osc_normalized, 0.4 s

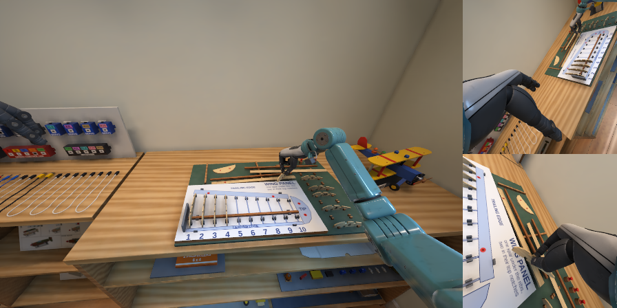R 589 -406 88, 4 0 -100, 95 32 4, 0, tips 15 39 124, 16 53 126, 6 45 63. L 478 257 368, 0 0 -100, -76 65 0, 96, tips 15 12 123, 21 -106 124, 4 -106 125. Base. Head -19 32. Camera 176 -29 488, 81 -27 -52, -32 -95 0

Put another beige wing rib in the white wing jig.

[-0.207, 0.631, 0.014, 0.022, -0.042, 0.616, 1.00, 0.000, 0.000, 0.000, 0.000, 0.000, 0.000, 0.000, 0.000, 0.000, 0.000, 0.000, 0.000, 0.000, 0.000, 0.000, -1.00, 0.000, 0.000, 0.000, 0.000, 0.000, 0.000, 0.000, 0.000, 0.000, 0.000, 0.000, 0.000, 0.000, 0.000]
